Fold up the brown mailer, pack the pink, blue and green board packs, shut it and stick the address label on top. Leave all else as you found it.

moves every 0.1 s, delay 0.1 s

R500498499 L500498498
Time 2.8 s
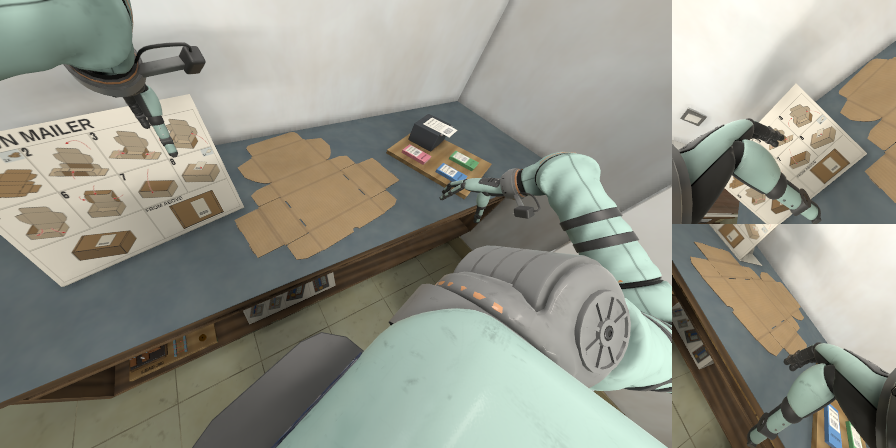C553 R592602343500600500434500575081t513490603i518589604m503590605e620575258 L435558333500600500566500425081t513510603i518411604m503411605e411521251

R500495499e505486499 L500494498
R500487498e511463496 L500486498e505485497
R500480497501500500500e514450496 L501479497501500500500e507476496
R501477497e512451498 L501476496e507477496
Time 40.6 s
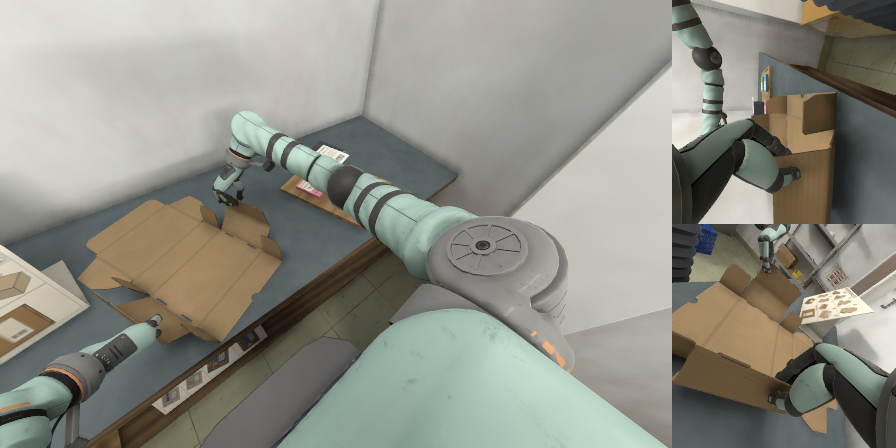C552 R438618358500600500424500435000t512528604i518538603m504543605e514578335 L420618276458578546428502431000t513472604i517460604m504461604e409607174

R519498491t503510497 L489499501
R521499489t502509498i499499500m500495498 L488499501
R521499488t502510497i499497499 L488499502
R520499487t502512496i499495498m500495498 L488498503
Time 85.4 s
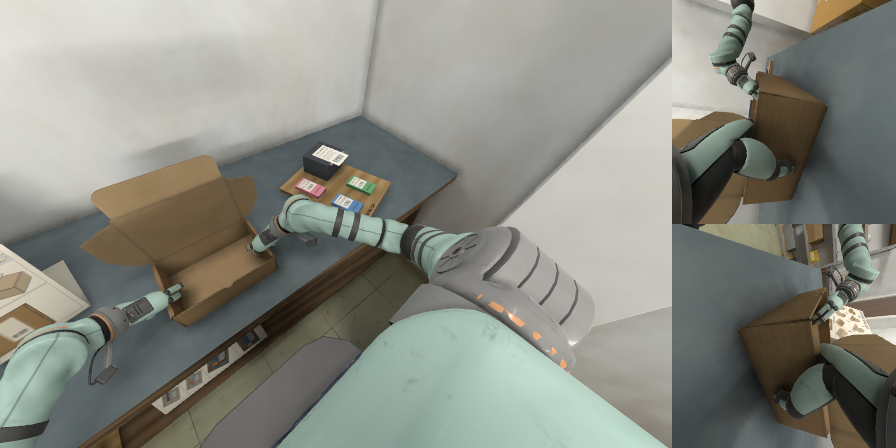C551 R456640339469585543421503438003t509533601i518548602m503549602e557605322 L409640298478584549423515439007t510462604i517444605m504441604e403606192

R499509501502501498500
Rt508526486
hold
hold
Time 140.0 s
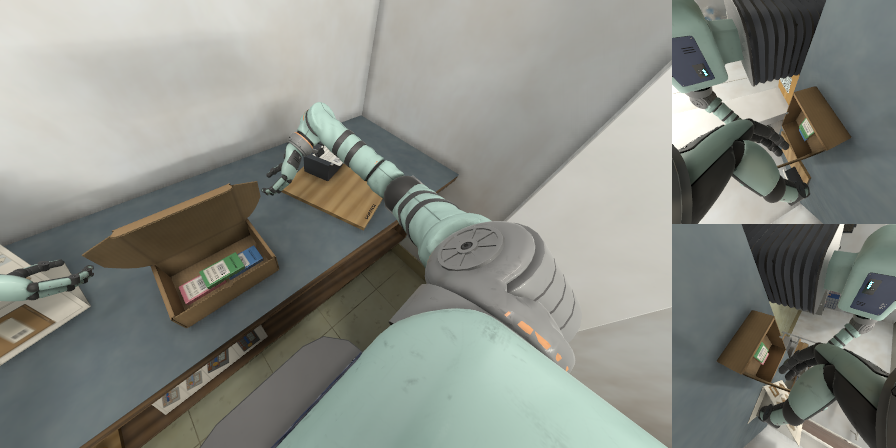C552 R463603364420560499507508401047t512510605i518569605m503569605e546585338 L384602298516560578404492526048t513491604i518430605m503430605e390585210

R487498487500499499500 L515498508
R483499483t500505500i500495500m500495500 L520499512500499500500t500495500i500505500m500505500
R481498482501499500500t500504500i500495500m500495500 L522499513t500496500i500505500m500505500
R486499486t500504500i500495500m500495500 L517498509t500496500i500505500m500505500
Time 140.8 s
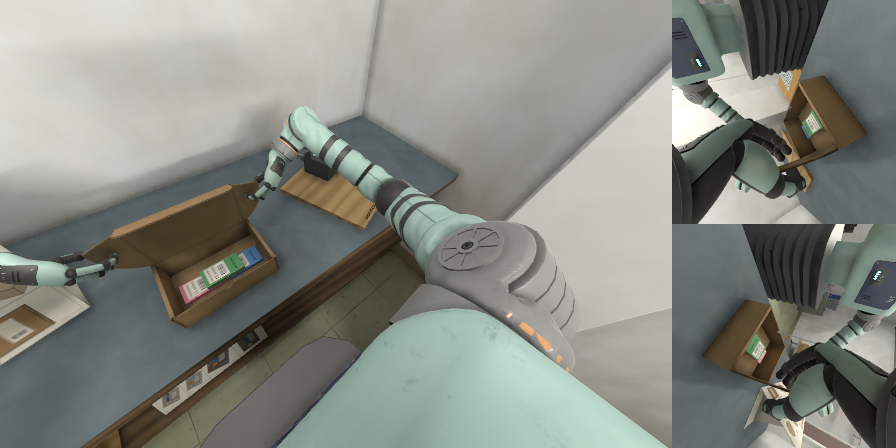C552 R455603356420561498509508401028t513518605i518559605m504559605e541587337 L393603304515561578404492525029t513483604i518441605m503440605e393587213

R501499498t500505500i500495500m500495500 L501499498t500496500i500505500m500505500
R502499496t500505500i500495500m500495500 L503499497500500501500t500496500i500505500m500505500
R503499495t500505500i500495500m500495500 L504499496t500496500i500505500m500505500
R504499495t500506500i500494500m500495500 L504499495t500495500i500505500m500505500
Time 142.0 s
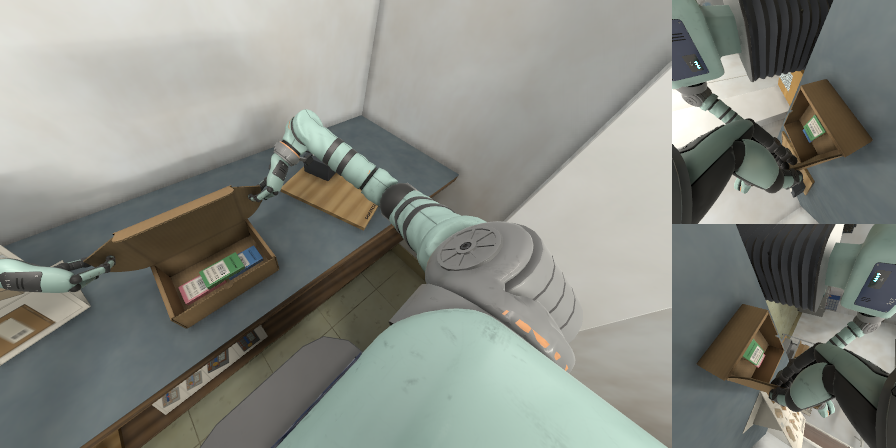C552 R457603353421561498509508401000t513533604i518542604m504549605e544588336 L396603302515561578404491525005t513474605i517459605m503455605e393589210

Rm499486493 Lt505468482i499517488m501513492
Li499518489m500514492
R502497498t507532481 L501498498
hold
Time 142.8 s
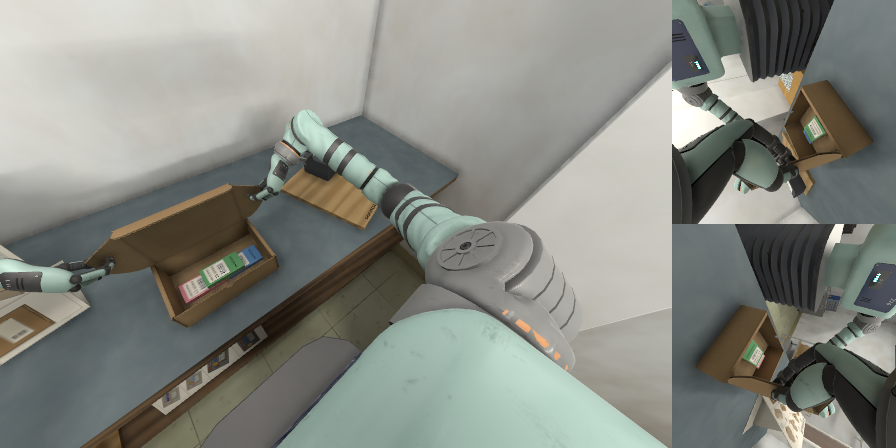C552 R457603353421561498509508401000t511534604i517542604m501547605e545589336 L396603301515561578403492525000t513469603i517460603m506456604e393589210

R503499486499518502500 L514499495502482499500e512523481
R502499486499518502500 L514499495502482499500e514522484
R501500487499519502500 L514501497501481499500
R500500487499519502500 L514501498501481499500
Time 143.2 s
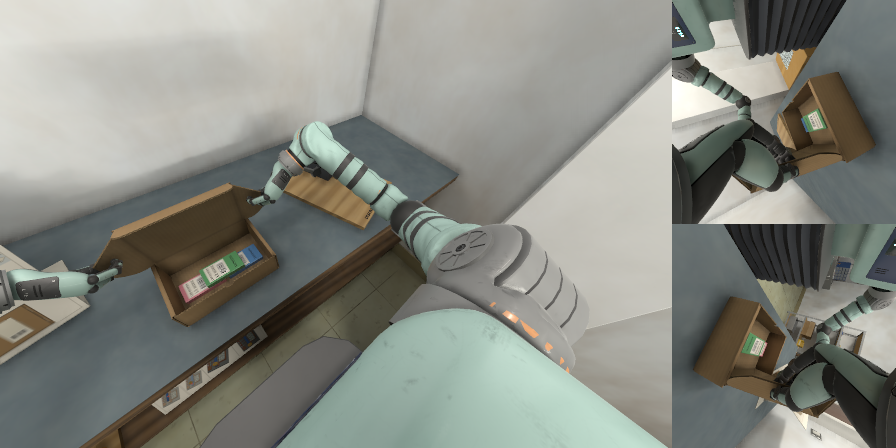C552 R458603349422560517483507402000t512533604i517542604m501546605e552597330 L400603300495560580400493499000t513469603i517460603m506457604e397598202

R499501487499519502500 L514501499502482499500
R498500487499518502500 L514501500503482499500
R497500486500518503500 L514501501502482499500
R496500486500518503500e498520477 L514500502502482499500e522519501
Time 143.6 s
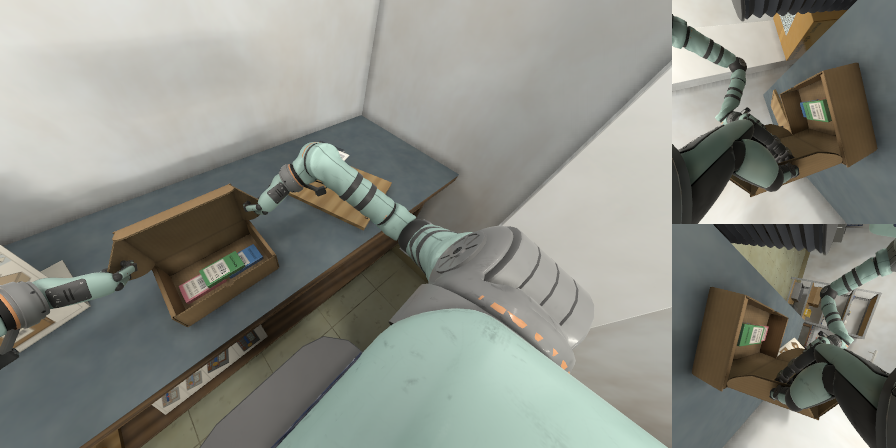C552 R457604344429559538456505410000t513533604i517542604m501545604e557604322 L405604300473558577404495471000t513469603i517460603m505458603e404605196

R495500486500518503500e493521475 L515501503503482499500
R493501485500518503500e490521473 L516501505504481499500
R491501484500518504500e485521469 L517502507504481499500
R491503483501517505500 L517503506504483500500
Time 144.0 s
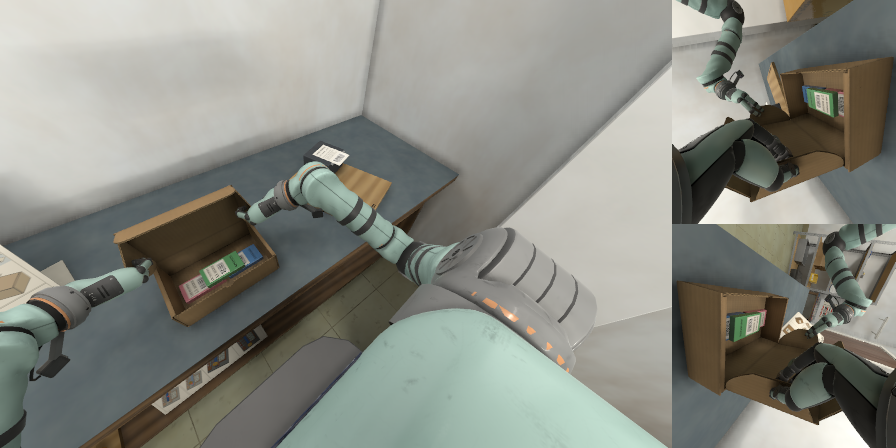C552 R455605339439556557433502426000t513534604i517543604m501544604e555613311 L410605301454555569416498446000t514469603i517460604m505458603e415614197

R498508483504510506500t504532480i499478486 L516508499506490503500t505470483i498520487m499509494
R507513484507503507500 L514513490508497506500
R510517485508500507500t502531481i499476485 L513517487509500507500
R511519487508499507500 L511519487509501507500i498521487m500507496
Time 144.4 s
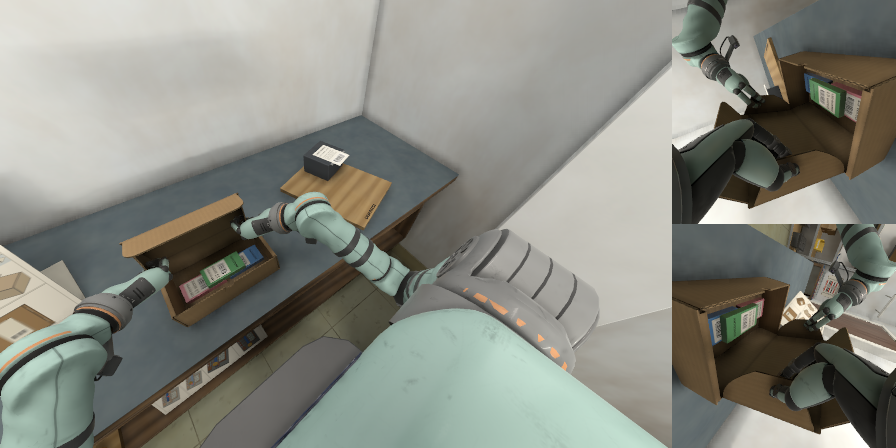C552 R455608334445547569422499438000t514535603i517544605m501543604e555621296 L416608301441547565426501433000t515468603i517459604m504459603e429621195

R510520490509498506500 L509520489508502509500
R508518492510497505500 L507519491507503509500
R505512495507497503500 L504512494504502506500
Lt503471484m502506497
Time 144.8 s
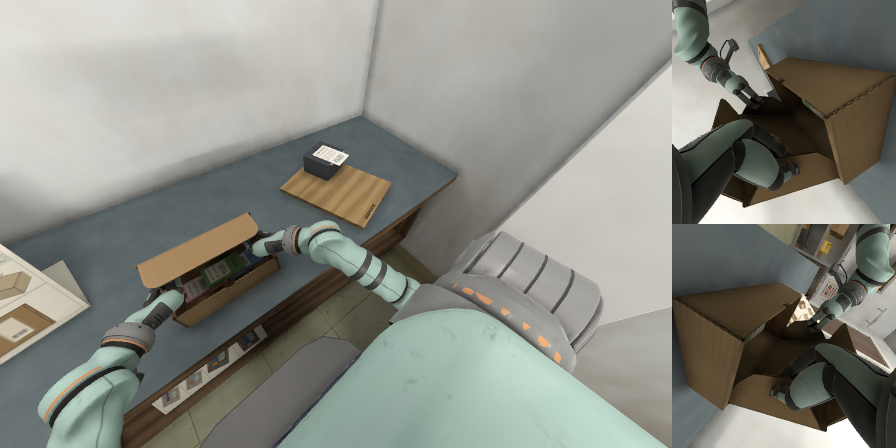C552 R458615330439531573423500436000t514535603i517544605m501543603e565621287 L419615297438531572425501434000t515468603i517459604m502459603e435622182

hold
hold
R501500500t501524488i499481490m502493496 L501500499i498522486m500507496
R503500501t500509497i500493497m501498499 L500500498
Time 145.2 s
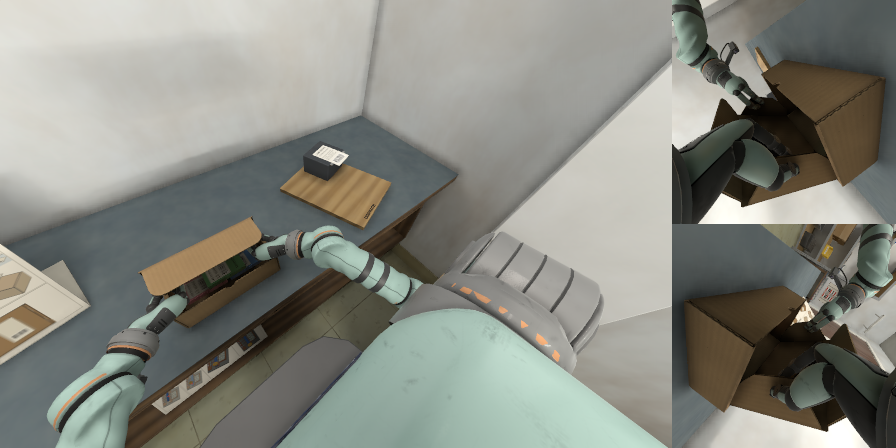C552 R459617330438529573424500435000t514535603i517544605m501543603e567621287 L419617296437529573424500435000t514468603i517459604m505459603e435622181

R504499502t500499500i500501500m500501500 L500500497
R504499502t500499500m500501500
R503499502t500499499i499502500m500501500
R503499502t500499499i500503500m499502500 L501499498
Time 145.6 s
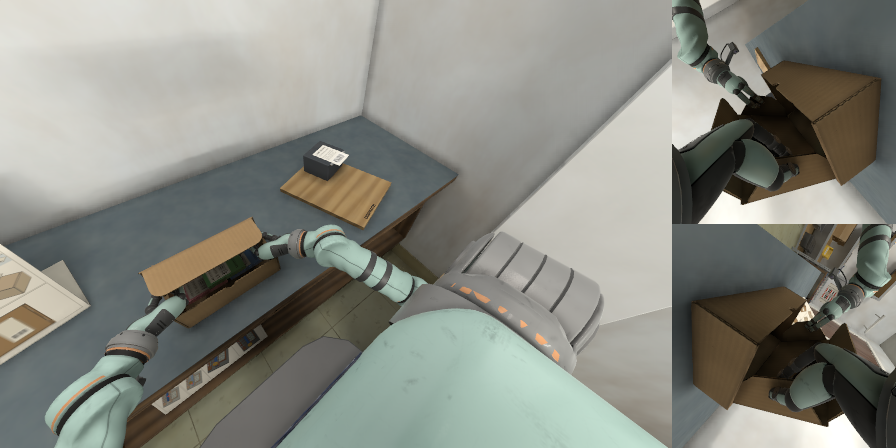C552 R460617330438529573424500435000t513532604i517545605m501544603e569620288 L419617296438529573424500435000t514468603i517459604m505459603e435622180

R504498502t500496499i500506500m499506500e502500498
R506498499t500488500i500512500m500513500e503500496
R513496486498501499500t500483501i500516500m502521500
R523492475496501497500t500481501i501519500m502521501
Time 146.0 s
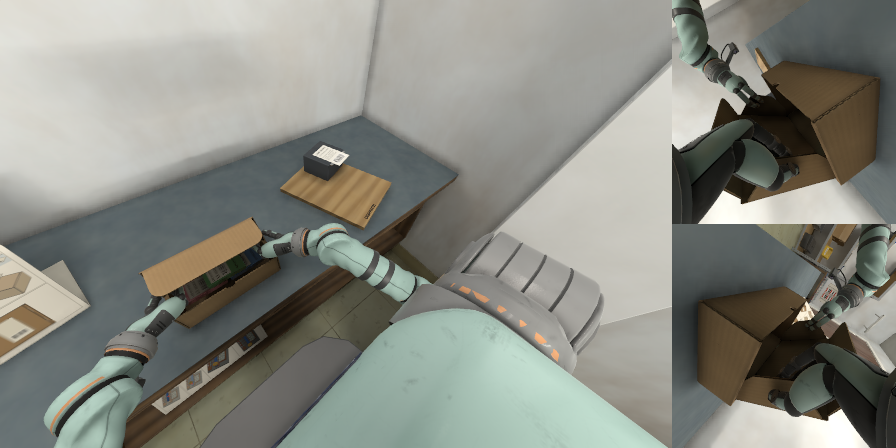C552 R462617331438530573424500435010t513528603i517551605m500550604e571619287 L419617295438529573424500435000t514468603i517459604m505459603e435622180

R531488486493500494500t499481501i501519500m502519501
R535486504489500491500t499481500i501519500m502517501e526484518
R533483517487500490500t500483500i500519500m501517501e522479534
R526479523485501491500t500484499m501515501e517475544
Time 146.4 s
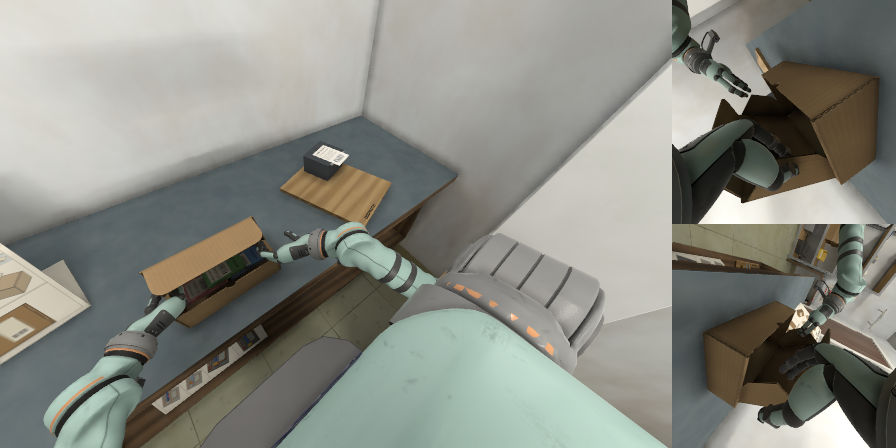C551 R474613326442543569423500436056t513505605i518574605m503575605e580616287 L419617296438529573424500435000t514468603i517459604m505459603e434622180

R513473520484504493500i500508499m500510500 L500500500
R501467514484506494500i500503499
R493467509484507495500
R489469506484507495500
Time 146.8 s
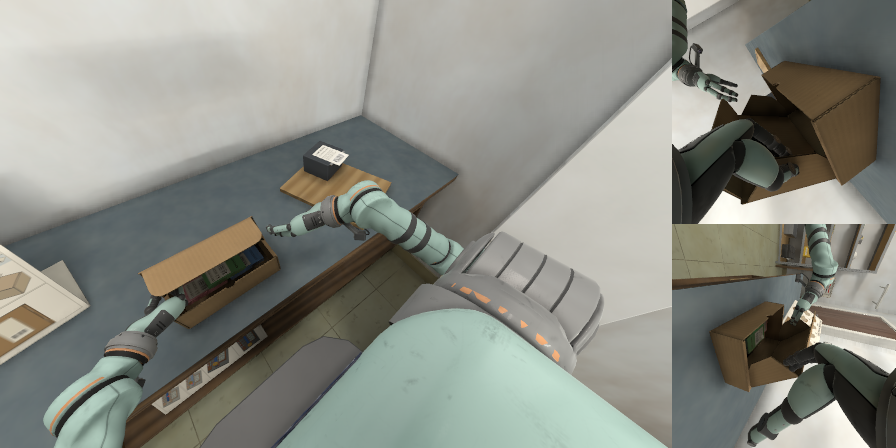C552 R481603334451564559420494440081t513490603i518588605m503589606e582606306 L419617295438529573424500435000t514468603i517459604m505459603e434622180

R484474499484507496500
R479478491484508496500
R474482485485509495500e462485531
R471484482485509495500e457486528
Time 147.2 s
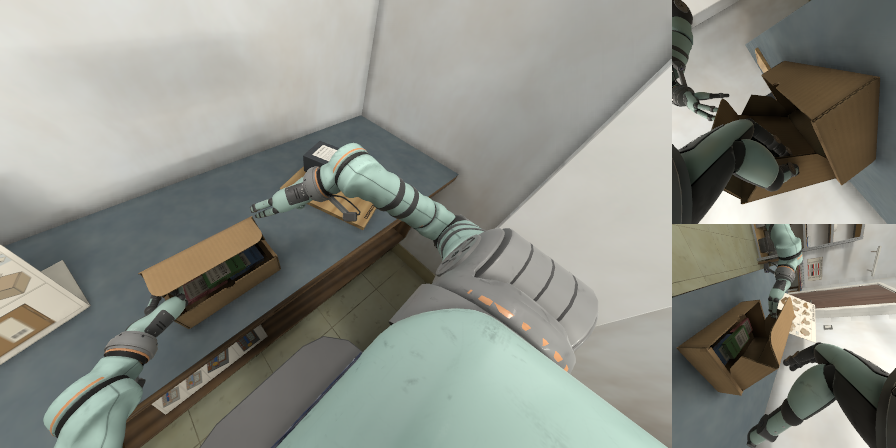C552 R474593333462580546413487452081t513490603i518587605m503590605e572596324 L419617295437529573424500435000t514468603i517459604m505459603e434622180

R468486479485510496500e455486524
R467488476486510496500e452487520
R463493472487509496500e447491512
R460499468489509497500e444496504 Lt503471484i498522485
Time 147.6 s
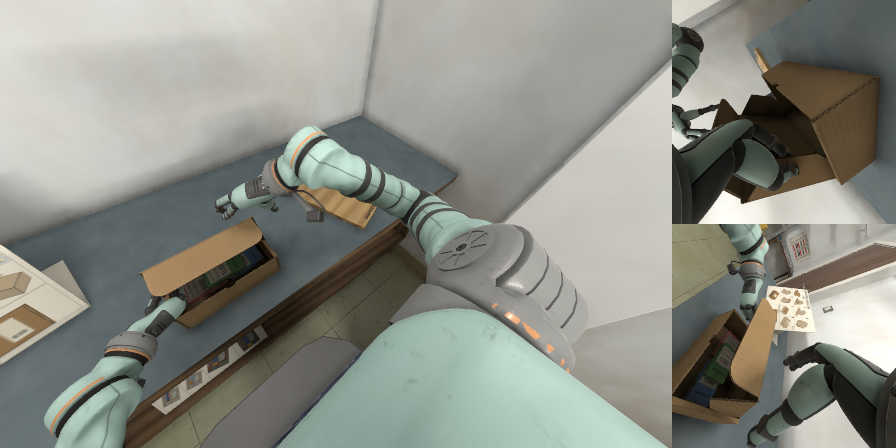C552 R461588324475591533406485469081t513490603i518587605m503590605e552590335 L419617295437529573424500435000t514468603i517459604m505459603e435622180

R459503466492509497500e444499497
R460506466493509497500e447501491
R462508467493508498500e452503485
R466511471494507499500
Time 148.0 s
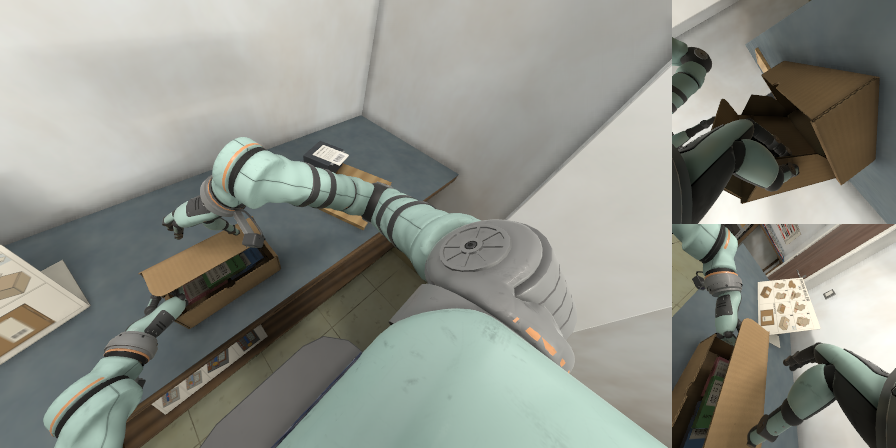C552 R444589310484596523402488485081t513490603i518587605m503590605e528588335 L419617295437529573424500435000t514468603i517459604m505459603e435622180

R479516483497504500500
R492519494
R499512499499500501500
R501503500
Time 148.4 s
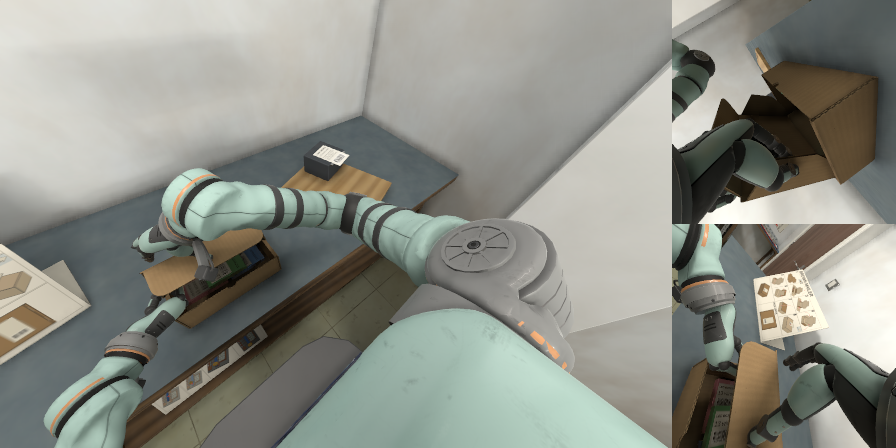C551 R434596303487597519401489492081t512489603i518587605m503590605e518591329 L419617295438529573424500435000t514468603i517459604m505459603e435622180

Li498522485m499506497
hold
hold
Lm501505498
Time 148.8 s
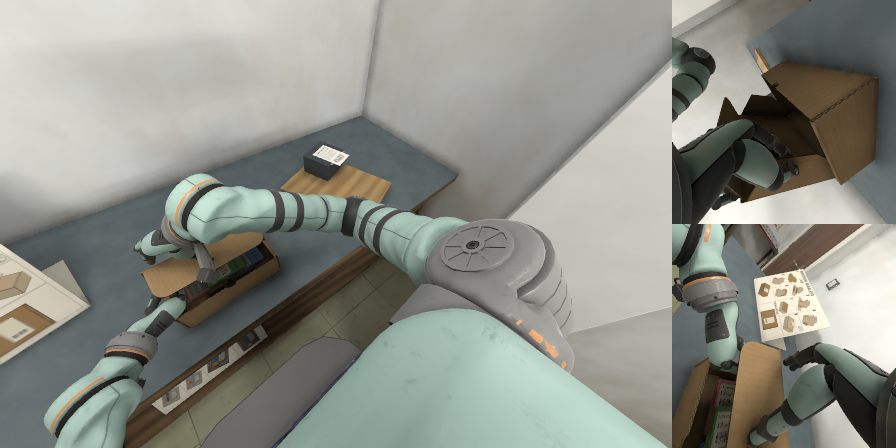C551 R433597302487597519401488492081t512489603i518587605m503590605e518592329 L419617295438529573424500435000t514468603i517459604m503459603e435622180

R501500501t501501500
hold
hold
hold
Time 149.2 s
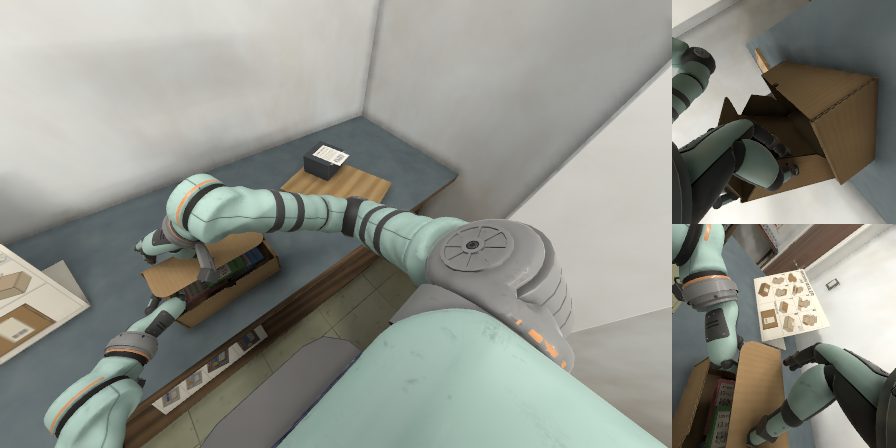C551 R433598303487597518401488492081t513489603i518587605m503590605e518592329 L419617295438529573424500435000t514468603i517459604m504458603e435622180

hold
L500499500t502479491i498517490m500504498
L499499499t500493498i500505498m500501500
Rt500501500 L498499498t500501500i500499500m500499500
L499499496i500498500m500498500
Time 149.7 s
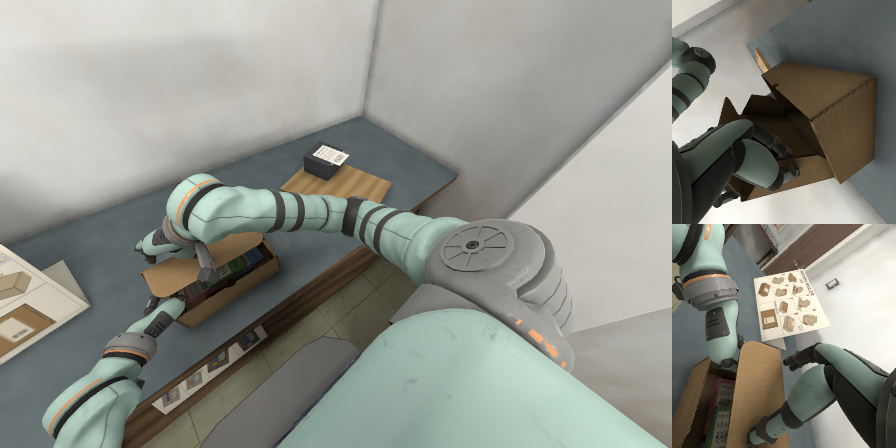C552 R433598303487597518401488492081t513490603i518587605m503590605e518592329 L419617295438529573424500435000t513470603i518459604m504458604e434622179

L510496486498500498500t500501500i500498500m500498500
Rt500502500 L519493474496500497500t500502500i500498500m500498500e516501482
L509492467494500494500t500507500i500492500m500492500e505497478
Rt500504500 L492492466491500491500t500512501i500485501m500485500e485490479
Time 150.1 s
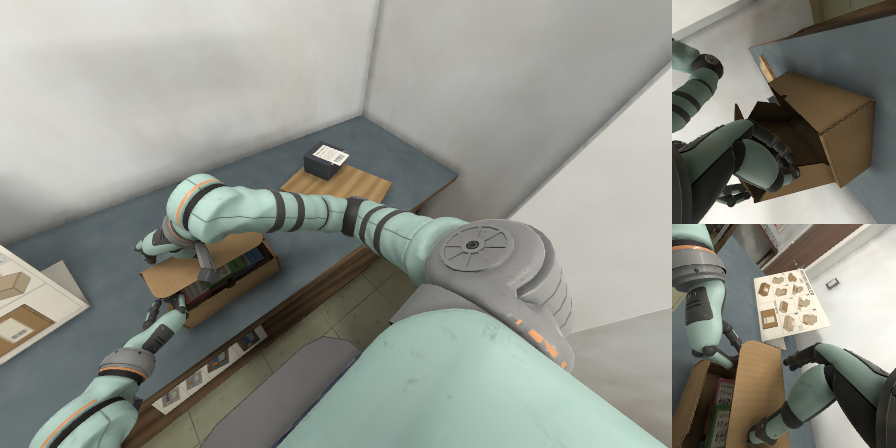C552 R434597302487597518401488492081t513490603i518587605m503590605e519592328 L423615287439534571424500435004t513471603i518456604m504454604e438622174

Rt500504501 L477493471488500490500t500517501i500480501m500479500e466483484
L468494479487500489500t500519501i500479501m500480501e455478491
L464494495487500488500t500520500i500480500m500481500e450478507
L464494510487499488500t500519500i500481500m500483500e450479523
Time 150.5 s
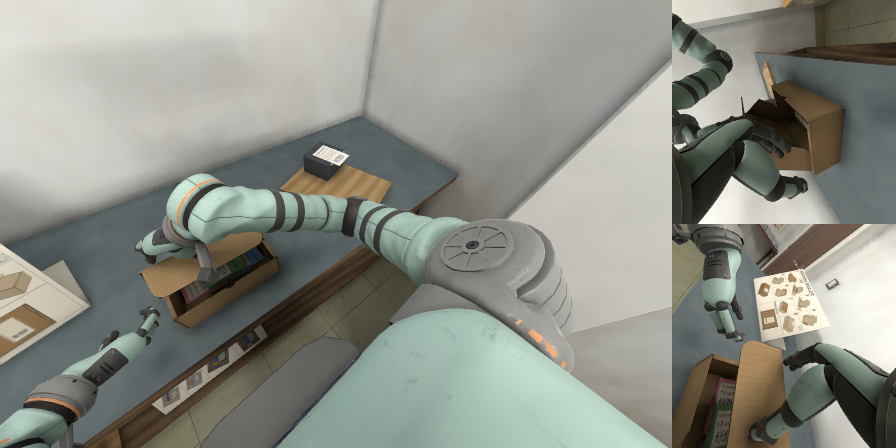C551 R433598303487597518401488492081t513493603i518587605m503590605e518592329 L413614276446555563424500435044t513489605i518434606m504432605e426615167

L465494519487499488500t500518498i500482499m500482500e454478531
L467494523488499488500m500486500e459477535
L471496528488499489500t500507499i500492499e465477540
L474498532487499489500e471477546
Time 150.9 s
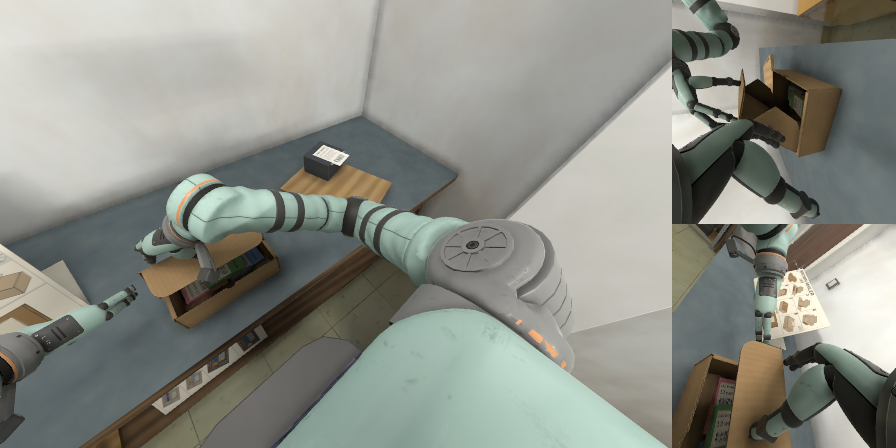C552 R434598303487597519401488492081t513493603i518587605m503590605e519592329 L398613284458575550425502434081t513509603i518414605m504412605e406605179

Rt500501500 L476499537487499489500e477477552
L480501542487500489500e484477557
L489504546488500490500e493478561
L499506547489500491500e502480561
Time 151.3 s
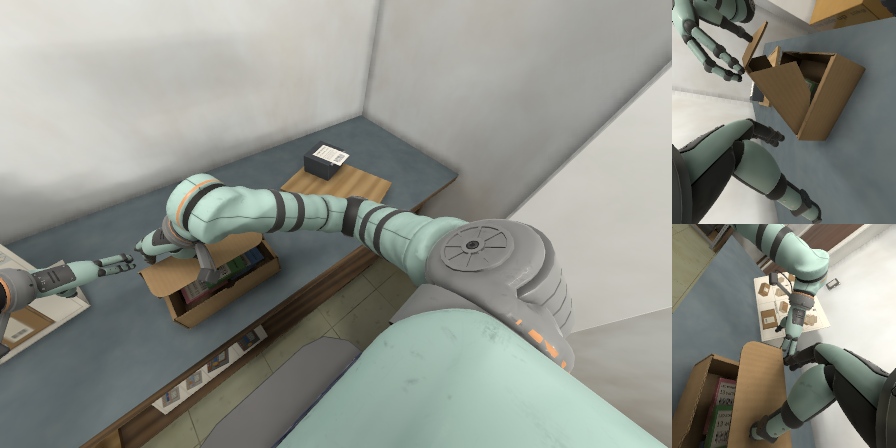C552 R434597302487597519401488492081t513494603i518588605m503590605e519592328 L388614301472590533426502433081t513511603i518412605m504411605e396595201

L514507545492500494500
L527508541495499496500
L533509536497499498500
L534513532498500499500
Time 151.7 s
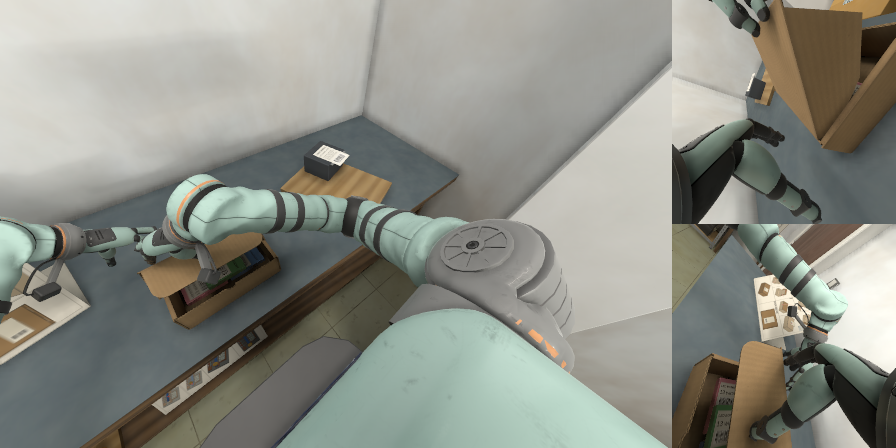C552 R434598302487597518401488492081t513494603i518588605m503590605e519592328 L395619320481596522426501433081t513511603i518412605m504411605e399588224

L530521523499500499500
L526527514499500499500
L521525503
L516518495
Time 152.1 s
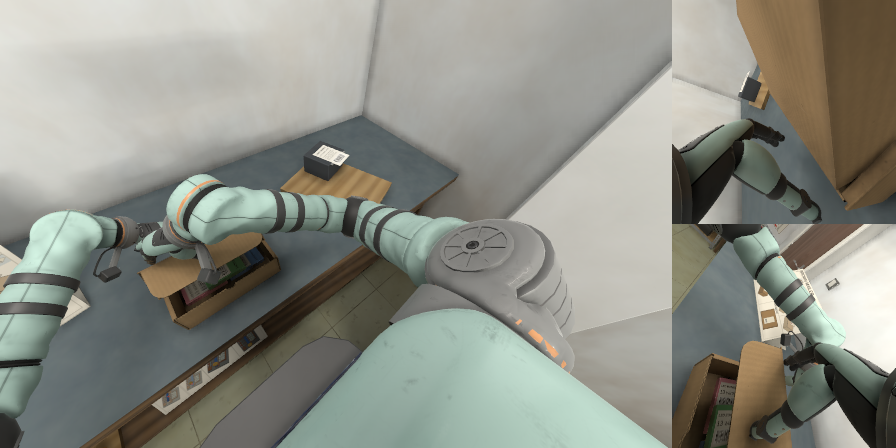C552 R434598302487597518401488492081t513494603i518588605m503590605e519592328 L407629329483597519426500433081t513511603i518412605m504411605e407589235

L510509495
R501499499
hold
hold
Ri500502499
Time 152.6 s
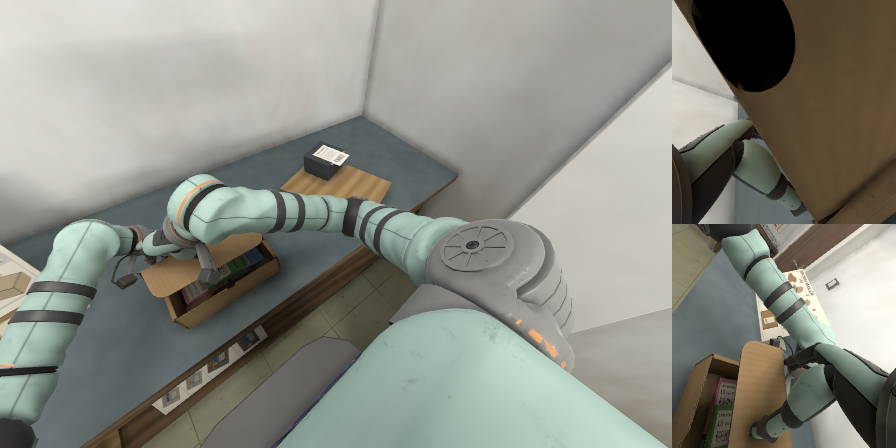C552 R434598302487597518401488492081t513494603i517588605m503590605e519592328 L410632328483597520426501433081t513511603i518412605m504411605e409593234

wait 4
Ri501503499
Rt501501500
Ri501504499
hold
Ri500501500
hold
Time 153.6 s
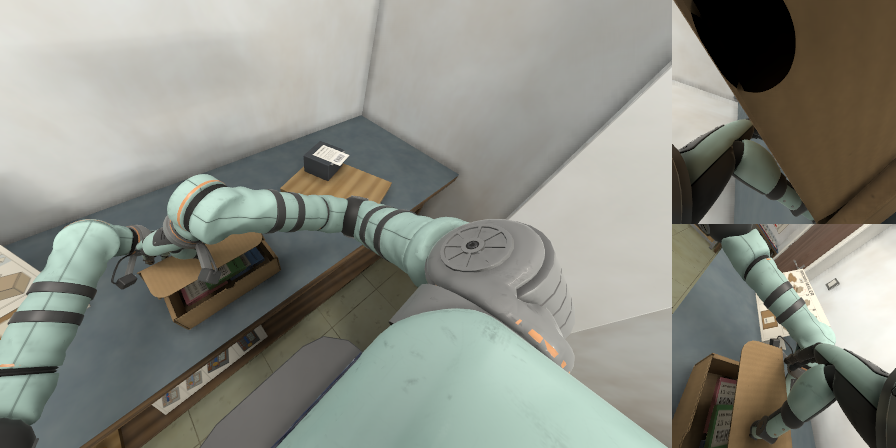C552 R434598302487597518401488492081t513494603i518591604m503590605e519592328 L410632328483597520426501433081t513511603i518412605m504411605e408593233

R500500499
R499506500
R497511501
R496515504
R495518506500500499500
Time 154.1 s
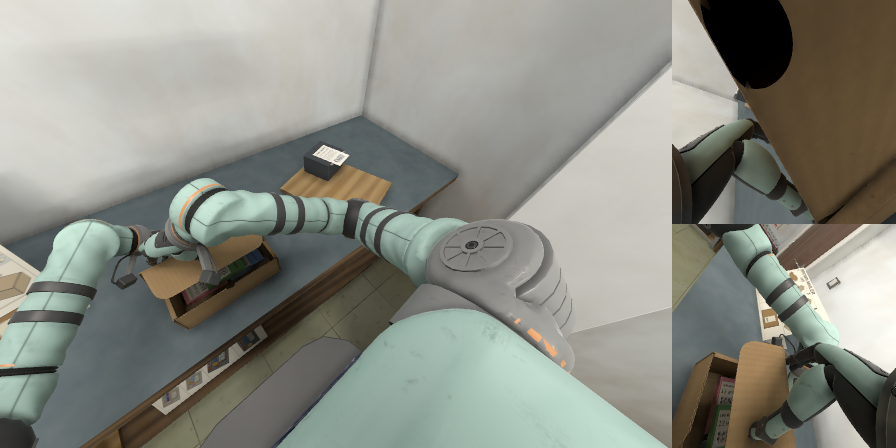C552 R433600303487597518401488492081t514493603i518589604m503590605e519594328 L410632328483597520426501433081t513511603i518412605m504411605e408593234

R494518506501501497500t498502501 L500499499
R495517505501500497500
R499516500500499501500t496503501i501499500
R504515497500499505500t495505501
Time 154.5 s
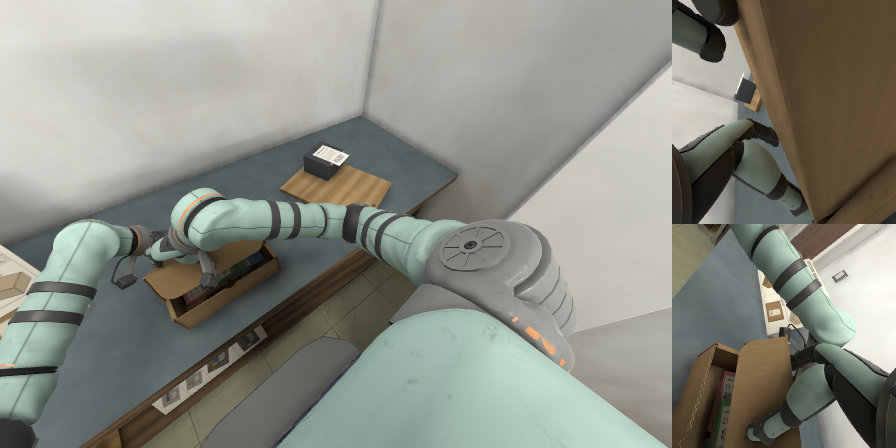C552 R431608305490598519401491493081t517491603i517590604m503590605e520596326 L410632328483597520426501433081t513511603i518412605m504411605e408593234

R506514495500498508500t494505500
R507514495500498508500
R506515496500498508500t493504500
R505515497500497507500t494504500
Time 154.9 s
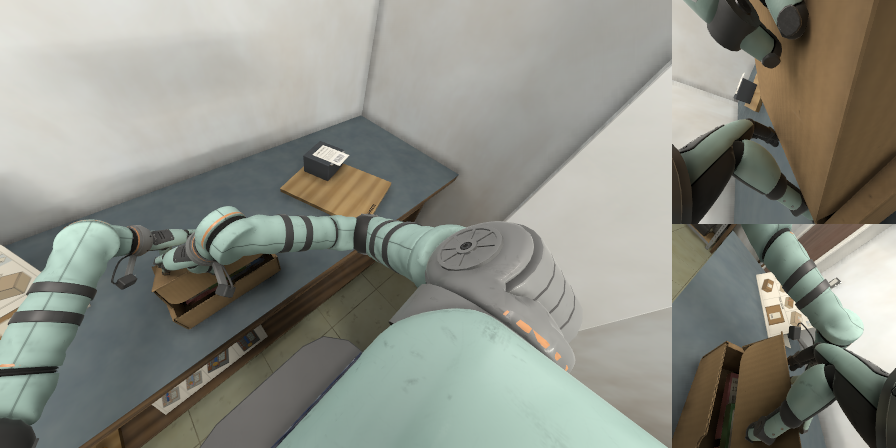C552 R433613303480596518402481492081t515492603i517589604m503590605e527602323 L410632328483597520426501433081t513511603i518412605m504411605e408593234

R505515497500497507500t494504500
R504514496500498506500t494504501 Li500498499
R503508496498499499500
R503503496497500492500i502499501 Li500497499
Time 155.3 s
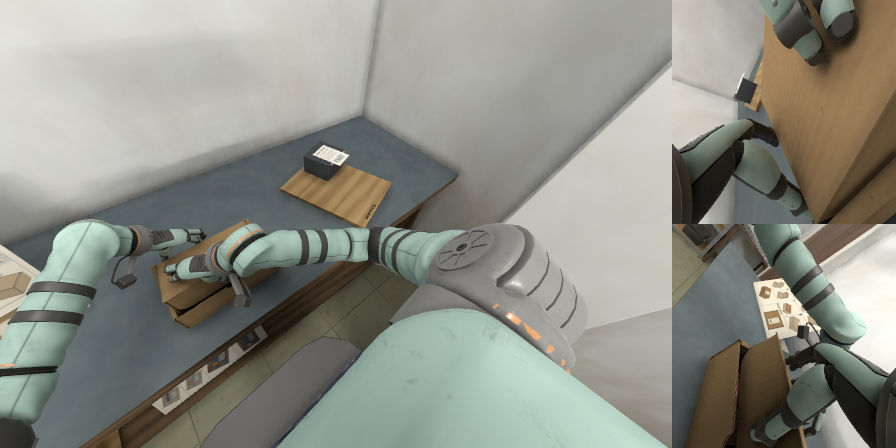C552 R434620302470594517405471489081t513492603i517590604m503590605e536607320 L410632328483597520426501433081t513511603i518413605m504411605e408593234

R502500496496501489500
R502500496496501488500t495504500i503497501 Li500496498
R501501496498501488500i504495502
R501502496500501487500i504494502 Li500499500
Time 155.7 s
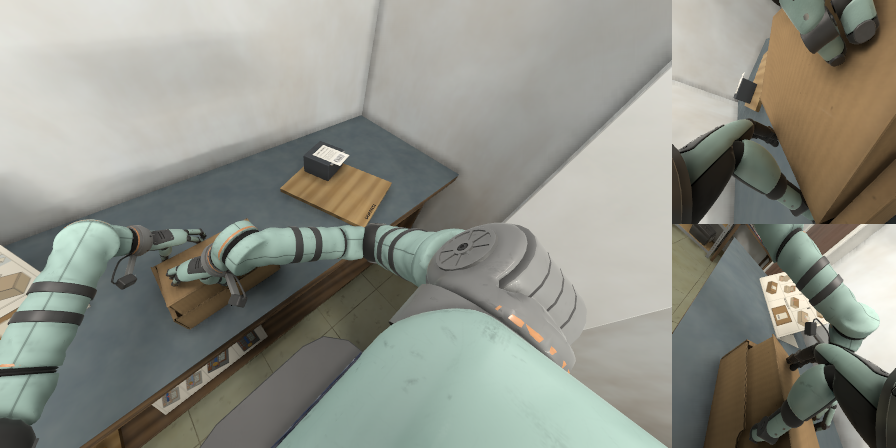C552 R436621300483598511402483493081t511493603i516592603m503591605e532605321 L410633328483597519426501433081t513511603i518411604m504411605e408593233

R501501496501500487500i503494502m501499500 Li500499500
R500502497501500487500t499501500i502494502
R500502498501501488500t501501500
R500502498501501489500t503498501m500499500
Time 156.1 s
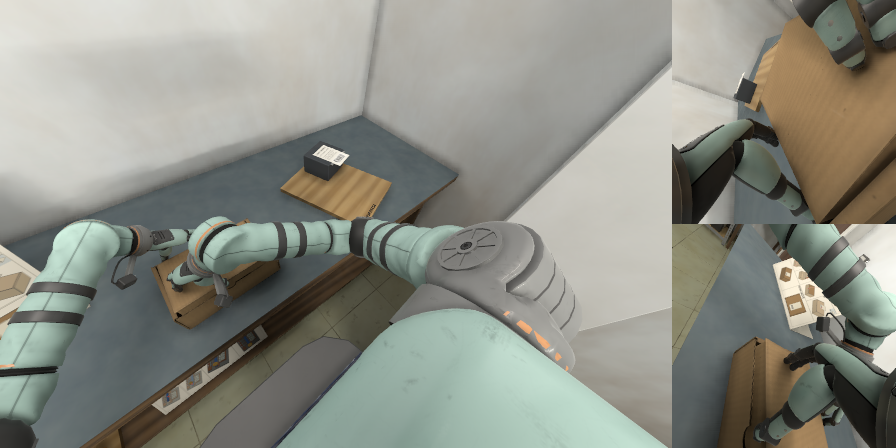C552 R436622299501599511400502495081t509495603i519589604m504590605e523601322 L410633328483597520426501433081t513511603i517411604m504411605e409593233

R501503499501501490500t503496500i500497501
R501503499501501491500t503496500i499498501
Rt502496500
R501500500500501498500i498501500m500498501
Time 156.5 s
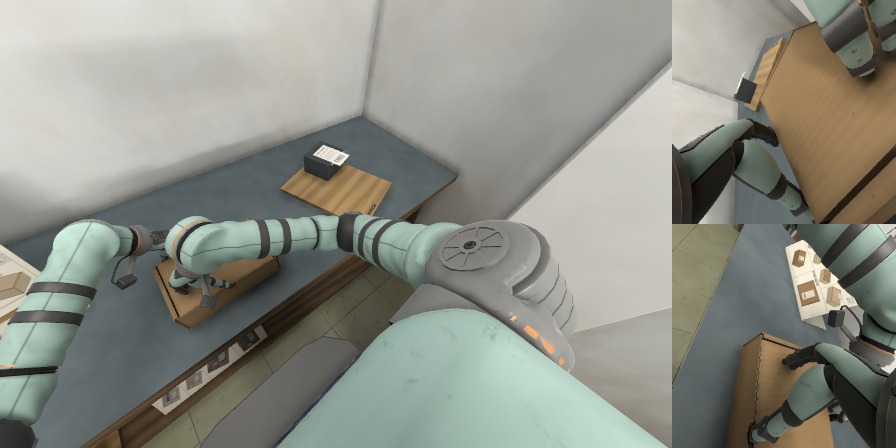C552 R437623299516598513401517496081t512492603i520586605m503591605e517598322 L410633328483597520426501433081t513511603i517411604m504411605e409593233

Ri499502499
Ri499503499m500497501
hold
hold
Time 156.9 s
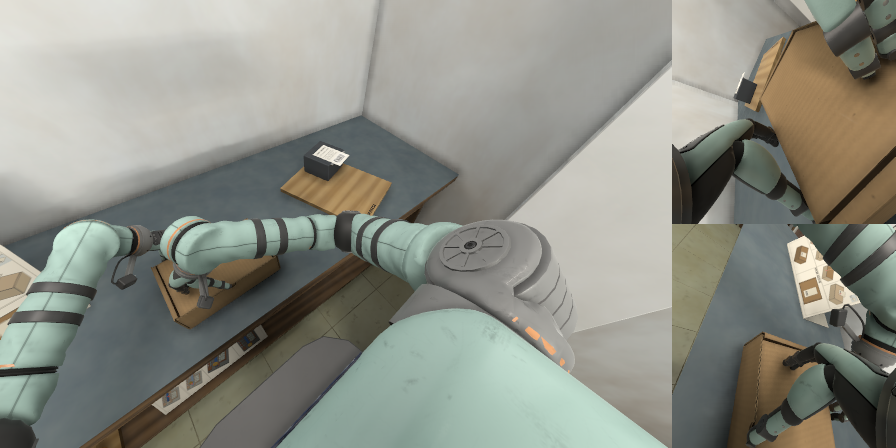C552 R437623299518598512402518497081t513489603i518587605m504591605e516598322 L410633328483597520426501433081t513511603i517411604m504411605e408593234

R508483507502498502500t500508502i500497501m500494501 L492480496499499499500t500497501i500503501m500504500
R517467516504497505500t500514502i500490501m500489501e516492515 L483463490498498498500t500491501i500509501m500510500
R527470525505496509500t500516501i500488501m500488500e534497516 L486464475496499496500t500489501i500512501m500513500
R535480533507495513500i500490500m500489500e553503515 L493472460493501494500t499488501i500510500m500513501
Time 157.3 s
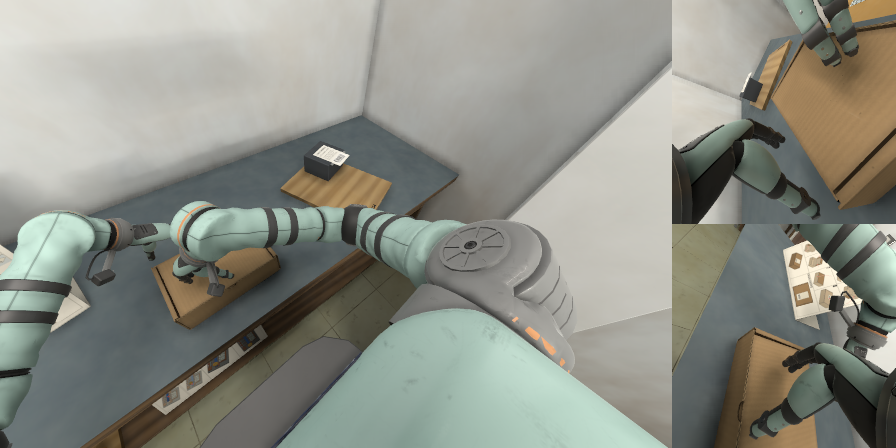C552 R441615304512598517401513494072t513498605i518582606m504583606e520596325 L406623324485597517427501431076t513505605i517418606m504417605e405590232

R539485536508494514500t499509499i500491499m500489499e563503511 L495477453492502493500t499489500i500509499m500513500
R540485537509494514500t499510500i500490500m500488500e566500506 L495478453491502493500t500489500i500510500m500512500
R539486537509494514500t500513500i500489500m500488500e568497500 L495477453491502493500t500490500i500511500m500512500
R539487538509494514500t500512500i500488500m500488500e569493494 L495479456491501493500t500490500i500512500m500511500
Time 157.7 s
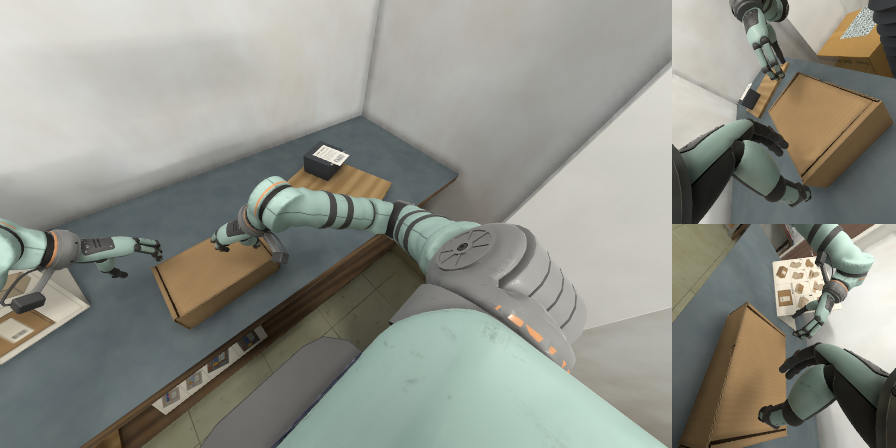C552 R457609320489595528401493486046t512511605i518569605m504569605e545597330 L403613304494600506426500433048t513492605i517430605m504432605e395587220

R538486538509494514500t500506500e568489489 L497487472494501495500t500490500i500507500m500505500
R536487535508494513500t501508498i500493499m500496499e561486486 Lt500492500i500506500m500504500
R523492522505496509500t500499500i500498500m500499500 Lt500497499i500504499m500503499
R508496508t500502500i500497500m500499500 Lt501487496i500512497m500507498
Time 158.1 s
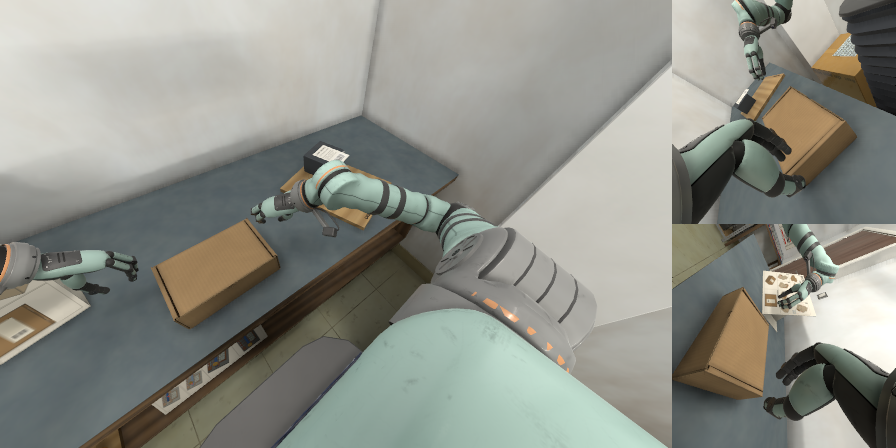C552 R471604336469588536406476476025t513521604i518559605m504560605e574592326 L402609295499600500425500434029t513482605i517440606m504440605e390584212

Rt501514496i499490497m500494498 Lt500497500i500502500m500501500
Rt500501500i500498500m500499500 Lt501490498i500506499m500502500
R500498498501500500500t500505499i500496499m500498500 Lt500505501i500495501m500497501
Rt501510497i500493499m500496500 Lt500504501
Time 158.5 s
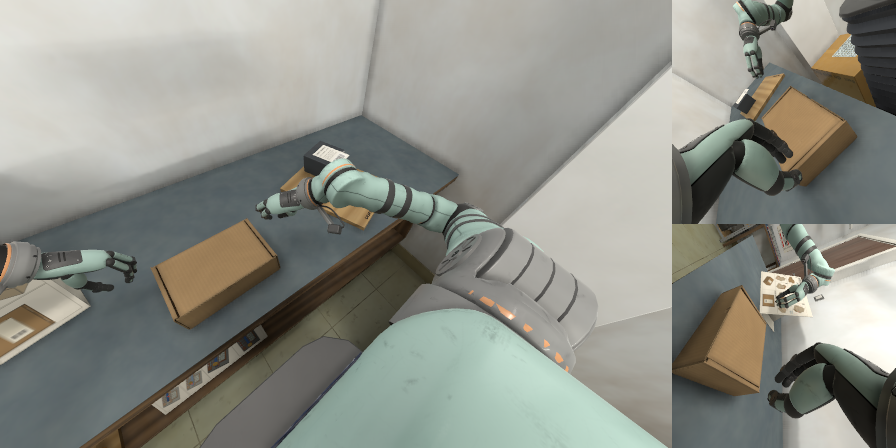C552 R472603336467587537406475475013t513528603i517552604m504556604e578591325 L402609295500600500425500434018t513476604i517446605m504443605e390584212

R501499500t500499501i500501501m500500501
R500502502498501501500t499494502i500505502m500500501e500499501
R498506505495502502500i500507502e502496502
R496510510493503504500e504493503
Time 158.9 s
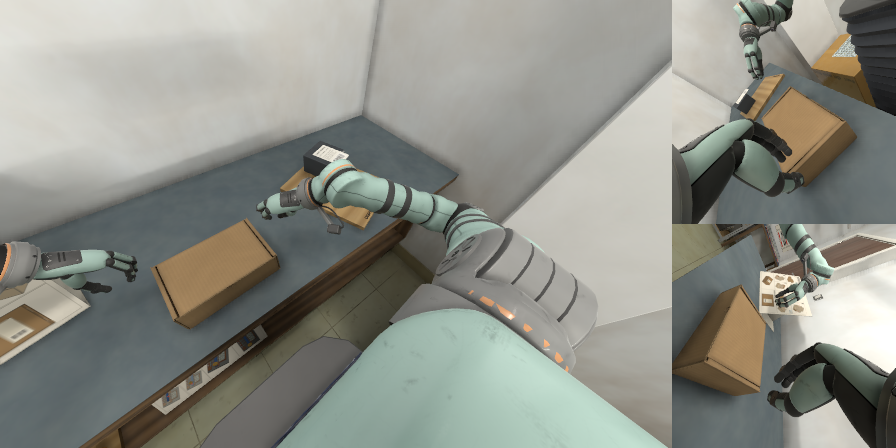C552 R472604337467587536407474476014t513528603i517553605m504556605e578591325 L402609295500600500425500434025t513479604i517442605m504442605e390584212

R496514515490505506500e505490504
R498517522488507508500e507488504
R503520531488510510500e509485504
R509521541489513512500e510482504
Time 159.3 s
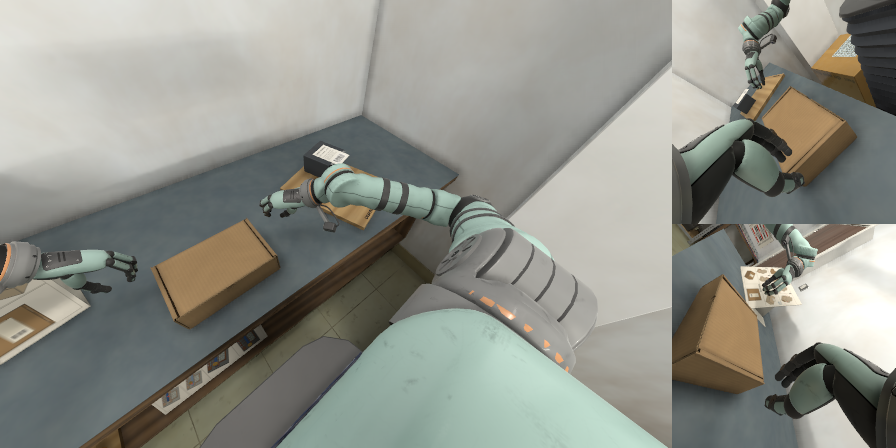C552 R470612345460588524408462490021t512523605i517556606m504556605e580587327 L402609295500600500425500434025t513480605i517442605m504442605e390584212

R518520550491515514500e510481504
R528518557494517514500e511480504
R539514563498519515500
R550507566502520515500
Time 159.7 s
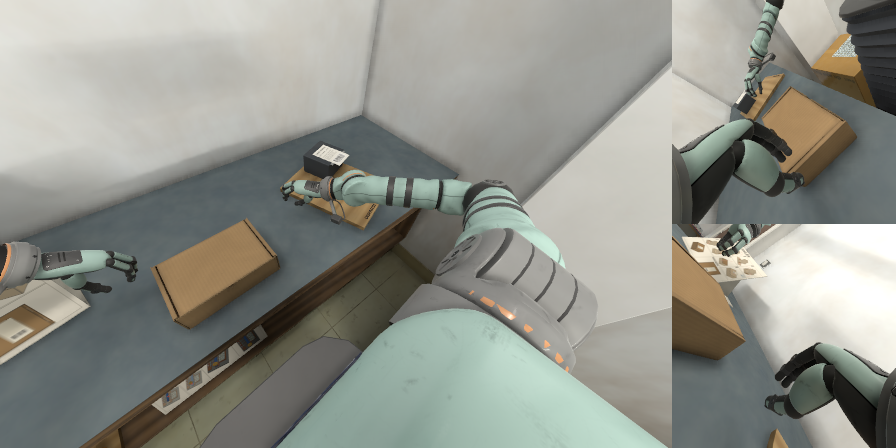C552 R479620368448582524419444516021t512522605i517556606m504556605e585577329 L402609295500600500425500434025t513480605i517442605m504442605e390584212

R560499566505519514500e509481500
R567493561508518513500e508482500
R569487554510517511500e507484500
R565482544511514510500e506488499
